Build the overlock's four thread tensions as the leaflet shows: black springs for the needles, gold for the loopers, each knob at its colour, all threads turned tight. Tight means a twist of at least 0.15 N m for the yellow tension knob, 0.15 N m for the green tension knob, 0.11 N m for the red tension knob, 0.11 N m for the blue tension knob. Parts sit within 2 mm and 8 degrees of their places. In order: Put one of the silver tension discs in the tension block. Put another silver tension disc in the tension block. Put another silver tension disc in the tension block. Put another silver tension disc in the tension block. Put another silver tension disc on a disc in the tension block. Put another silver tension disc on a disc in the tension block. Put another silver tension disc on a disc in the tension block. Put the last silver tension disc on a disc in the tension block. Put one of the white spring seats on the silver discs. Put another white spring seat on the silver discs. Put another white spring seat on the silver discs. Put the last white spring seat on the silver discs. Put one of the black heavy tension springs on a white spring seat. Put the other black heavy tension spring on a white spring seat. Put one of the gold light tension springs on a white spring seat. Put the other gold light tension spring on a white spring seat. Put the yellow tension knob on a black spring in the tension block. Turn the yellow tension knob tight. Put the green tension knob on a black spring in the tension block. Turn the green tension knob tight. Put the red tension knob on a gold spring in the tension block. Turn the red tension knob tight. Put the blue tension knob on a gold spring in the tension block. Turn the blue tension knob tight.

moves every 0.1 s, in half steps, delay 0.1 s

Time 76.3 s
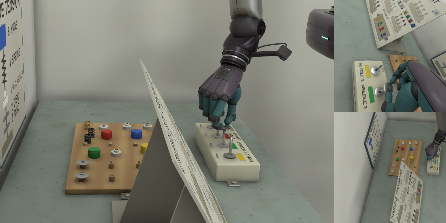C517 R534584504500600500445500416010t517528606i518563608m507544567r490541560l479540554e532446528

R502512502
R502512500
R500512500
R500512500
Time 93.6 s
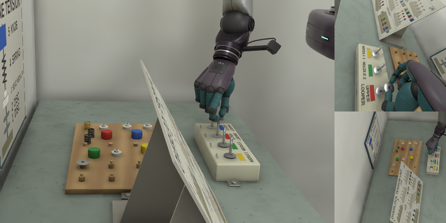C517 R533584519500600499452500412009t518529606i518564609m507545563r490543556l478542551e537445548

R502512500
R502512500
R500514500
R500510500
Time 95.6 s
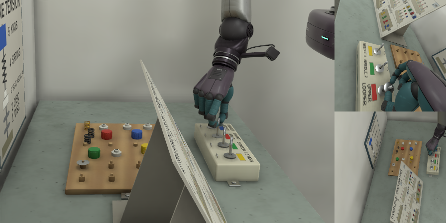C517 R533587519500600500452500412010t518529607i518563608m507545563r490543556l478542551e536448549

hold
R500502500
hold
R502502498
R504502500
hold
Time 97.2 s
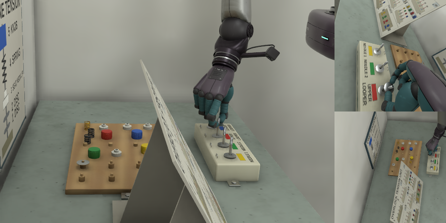C517 R533587519500600500453500412010t518529607i518563608m507545563r490543556l478542551e535449549

hold
R500502500
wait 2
R502500498
hold
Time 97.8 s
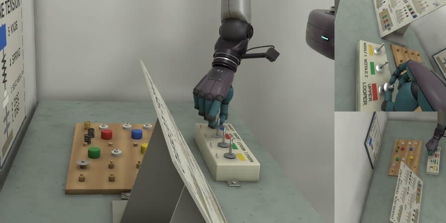C517 R533588519500600500452500412010t518529607i518563608m507545563r490543556l478542551e535449549

R504502500
hold
R502500504
R500500502
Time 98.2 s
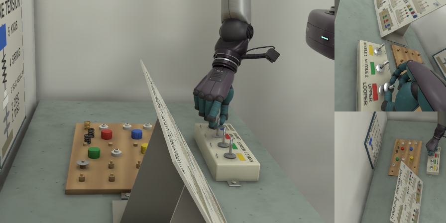C517 R533588519500600499452500412010t518529607i518563608m507545563r490543556l478542551e535449549

hold
R500504500
R502508500
R502512500t499503497i500495498
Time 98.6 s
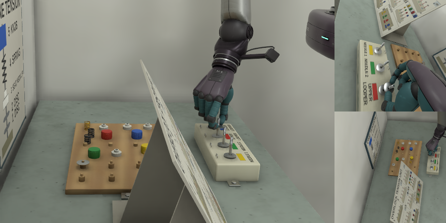C517 R533589519500600500452500412009t518529607i518563608m507545563r490543556l478542551e535450549

R502512500
R502512500
R502512500
R500512500
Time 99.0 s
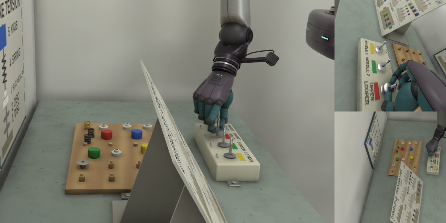C517 R533591519500600500452500412010t518529607i518563608m507545563r490543556l478542551e533453550

R500512500
R500512500
R502512500
R502510500
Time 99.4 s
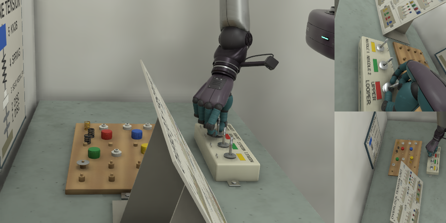C517 R533593519500600500452500412010t518529607i518563608m507545563r490543556l478542551e532455550

hold
R502498500
hold
hold
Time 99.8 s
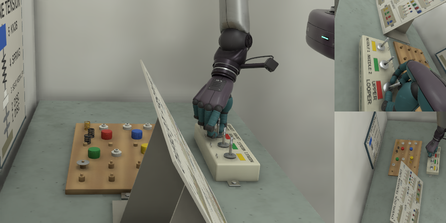C517 R533593519500600500453500412010t518529606i518563608m507545563r490543556l478542551e532455550

hold
hold
hold
Rt499502499i500496499
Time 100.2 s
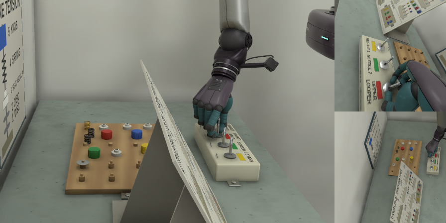C517 R533593519500600500453500412009t518529606i518563608m507545563r490543556l478542551e532455550

R500500500t500501500i500499500
Rt500498500i500502500
Rt500496501i500504500
R502500500t499493500i499508500m500500501r500500501l500500501
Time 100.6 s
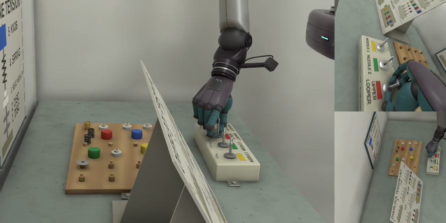C517 R533593519500600500452500412011t518528607i518564608m507545563r490543556l478542551e532455550

Rt499494500i499507499m500499505r500499502l500498504
Rm500498507r500498506l500499503
Rm500499507r500499504l501498505
R502494500m500500506l501500503
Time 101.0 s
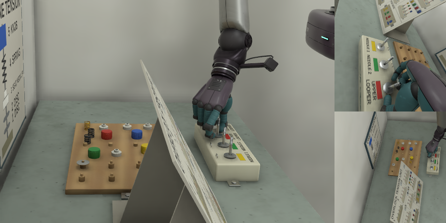C517 R533593519500600500452500412021t517521607i517572608m507543569r490541560l478540554e532455550

R502482500r500500502l500501503
R502464500l500500502
R502444500r500500502
R494436495r500500502
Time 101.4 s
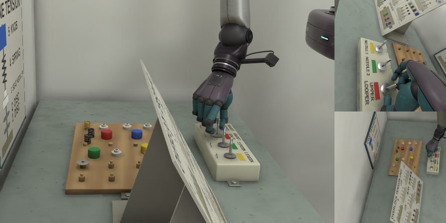C517 R533588519500600500452499412021t517521607i517572607m507543574r490541563l478540558e535449549

R471446485500502500500r500500502l501500501
R442464471500504500500r500500502
R413482456500506500500l501500501
R398490449500506500500r500499501l500499501
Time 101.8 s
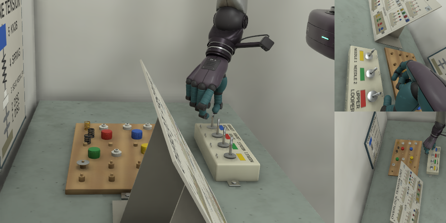C517 R524581514500600500451500413021t517521607i517572607m507543574r490541565l479540559e538442544

R390496444500508500500
R388500444500508500500
R388504444500508500500
R389506442500508502500
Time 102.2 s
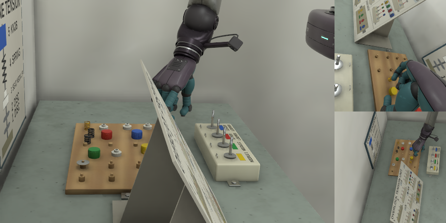C517 R504581504501600500447500415021t517521607i517572607m507543574r490540566l478539560e535444536

R388508444500508502500
R388510444500508502500
R388512446500508502500
R388516444500508502500
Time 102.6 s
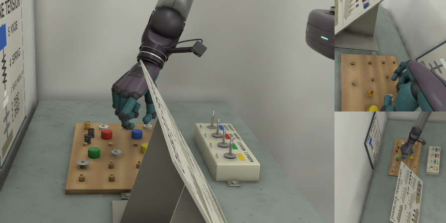C517 R486583495501600500443500418021t517521607i517572607m507543574r490540566l478539560e531448530

R390522446500508502500
R398528449500508502500
R419534461
R446532473500506502500
